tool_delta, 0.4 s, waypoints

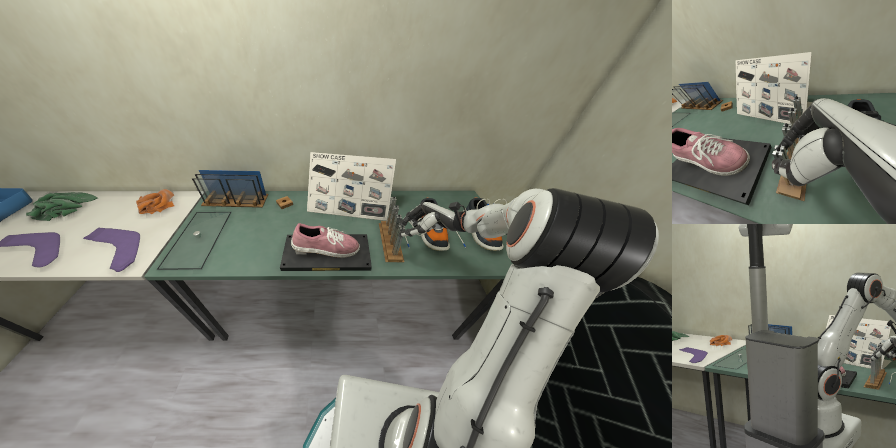R 256 596 612, -71 71 2, 3 0 100, 3, tips 21 48 176, 22 84 178, 9 62 94, -14 58 84, -30 58 75. Base. Camera 763, 0 68 73, 100 0 0

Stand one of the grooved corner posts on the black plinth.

R514500486500500500497t501512496i501488496m500501496r500502496l500501497 B500499500
